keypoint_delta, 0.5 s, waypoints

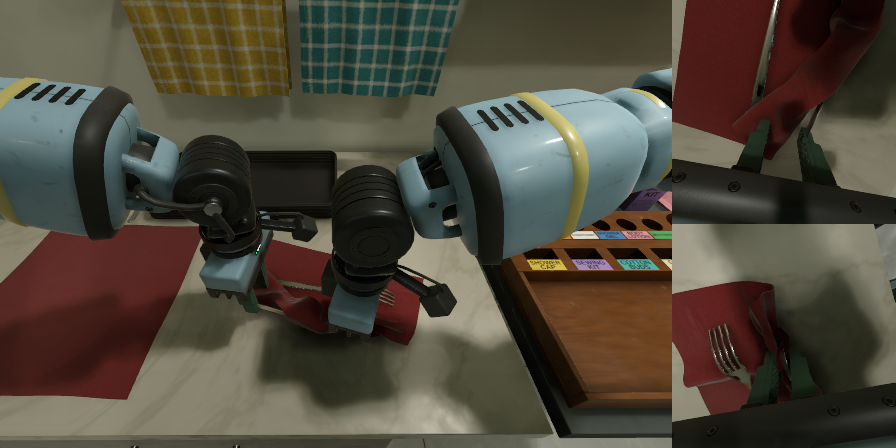R 29 387 190, -1 100 0, -29 0 -96, 14. L -121 382 235, 0 100 -1, -14 -1 -99, 33. Base. Head 0 45. Camera 1207, 0 71 71, 100 0 0

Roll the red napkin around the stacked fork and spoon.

R503502500500499495503499505 L484499503499501496501500505 B500500500
